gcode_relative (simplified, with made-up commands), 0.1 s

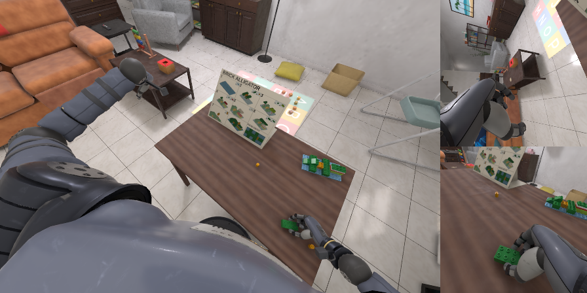R 277 -238 22, -7 47 -88, 99 16 1, 16, tips 15 25 124, 15 68 125, 6 43 74, -10 40 66, -21 39 60. L 513 561 301, -11 57 -82, -98 -19 0, 34, tips 15 -13 124, 15 -80 125, 6 -44 74, -10 -40 66, -21 -39 59. Base. Camera 115 26 730, 50 20 -84, 37 -93 0

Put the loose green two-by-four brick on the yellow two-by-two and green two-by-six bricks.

T1 G91 G1 X0.0 Y0.0 Z0.0 A0.0 B0.0 C0.0 S0.0
T1 M100 (thumb) 1.0 7.9 -3.6
T1 M100 (index) 1.4 -7.1 -3.7
